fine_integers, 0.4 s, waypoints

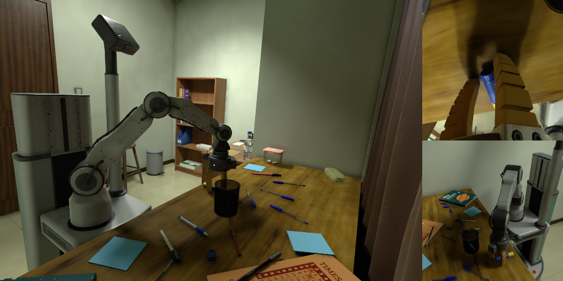R 361 364 7, 0 0 -100, 1 -100 0, 49. Camera 814 -390 403, -54 82 -21, 83 56 5
36143,36354,747,31381,104,-19,4903

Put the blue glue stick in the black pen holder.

36122,36443,715,31377,99,3,2326
